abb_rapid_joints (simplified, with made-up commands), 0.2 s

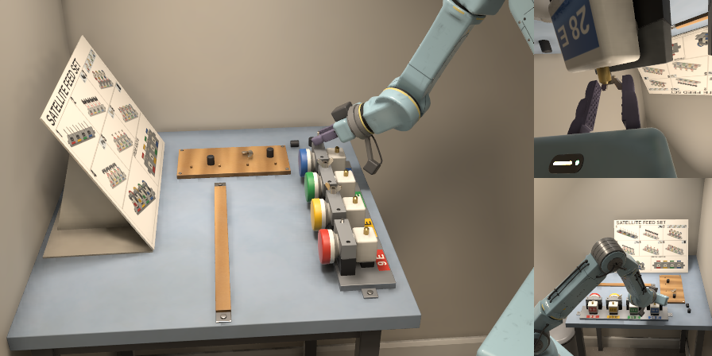R joints 31 43 18 117 -23 -37 11, 649 -99 93, 82 18 -55, -21 98 0, 29. Torso joints 511. Base. Camera -4 929 692, 53 -69 -49, -80 -61 -1
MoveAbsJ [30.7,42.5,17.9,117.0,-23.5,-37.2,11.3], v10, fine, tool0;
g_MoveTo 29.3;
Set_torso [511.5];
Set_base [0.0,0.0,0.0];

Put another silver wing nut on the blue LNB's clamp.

MoveAbsJ [30.6,42.7,17.9,116.9,-23.7,-36.9,11.4], v10, fine, tool0;
g_MoveTo 23.4;
Set_base [-0.1,0.1,0.0];
